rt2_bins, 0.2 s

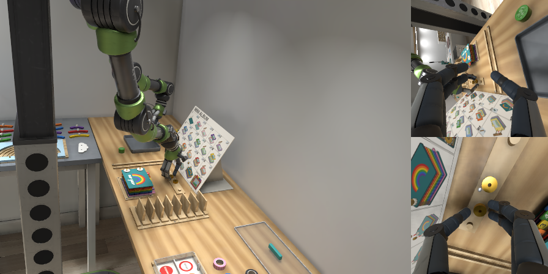R 429 157 824, 0 -1 -100, -86 -51 1, 30, tips 0 -24 145, 12 23 147, -12 23 147. L 400 434 950, -52 -69 -50, 24 45 -86, 40, tips 0 29 146, 12 -28 147, -12 -28 147. Base. Camera -83 -1160 1629, 41 82 -39, 91 -40 12

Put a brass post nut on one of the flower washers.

0 128 128 128 128 128 128 213 128 130 128 128 126 128 128 126 128 128 128 128 128 128 128 173 128 128 128 128 128 128 128 128 128 128 128 128
